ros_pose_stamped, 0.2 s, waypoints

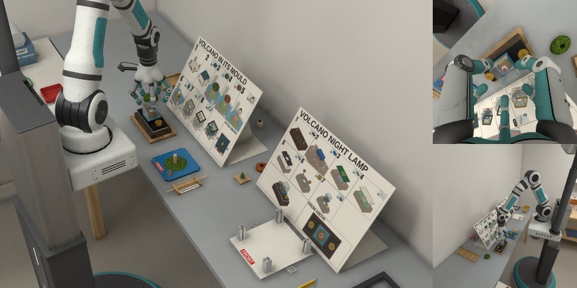R 407 272 993, 1 2 -100, 100 -8 1, 74, tips 0 -46 146, 42 -14 147, 26 36 147, -26 36 147, -42 -14 147. Base. Camera -352 -1268 2196, 43 64 -64, 83 -55 0
pose: {position: {x: 0.4067, y: 0.2719, z: 0.9929}, orientation: {x: -0.733, y: -0.680, z: -0.010, w: 0.002}}
gripper: {position: 0.0736}
thumb: {thumb_x: 0.0000, thumb_y: -0.0457, thumb_z: 0.1464}
index: {index_x: 0.0422, index_y: -0.0137, index_z: 0.1469}
middle: {middle_x: 0.0260, middle_y: 0.0358, middle_z: 0.1468}
ring: {ring_x: -0.0261, ring_y: 0.0360, ring_z: 0.1466}
little: {little_x: -0.0422, little_y: -0.0137, little_z: 0.1468}
base: {forward: 0.0000, left: 0.0000, turn_left: 0.000}

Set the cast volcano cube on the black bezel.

pose: {position: {x: 0.3962, y: 0.2648, z: 1.0350}, orientation: {x: -0.733, y: -0.680, z: -0.008, w: 0.001}}
gripper: {position: 0.0742}
thumb: {thumb_x: 0.0000, thumb_y: -0.0455, thumb_z: 0.1465}
index: {index_x: 0.0417, index_y: -0.0144, index_z: 0.1468}
middle: {middle_x: 0.0257, middle_y: 0.0353, middle_z: 0.1467}
ring: {ring_x: -0.0258, ring_y: 0.0355, ring_z: 0.1465}
little: {little_x: -0.0428, little_y: -0.0137, little_z: 0.1467}
base: {forward: -0.0001, left: 0.0002, turn_left: 0.000}
